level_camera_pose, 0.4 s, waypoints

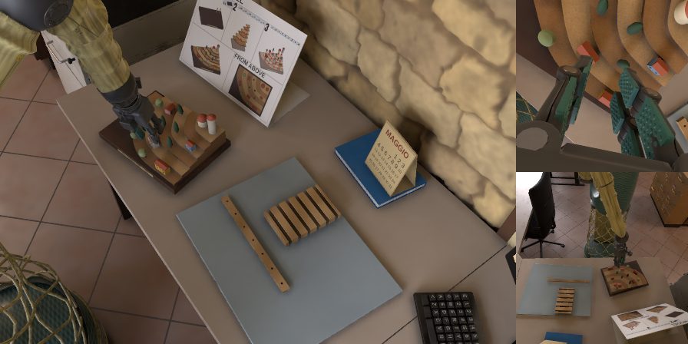R -293 1076 919, 14 97 21, 94 -6 -34, 33. Base. Camera 1217, 0 81 59, 100 0 0
R427769480514597521594494466033 B500500500

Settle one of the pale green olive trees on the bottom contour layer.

R419778475505599513594500467033
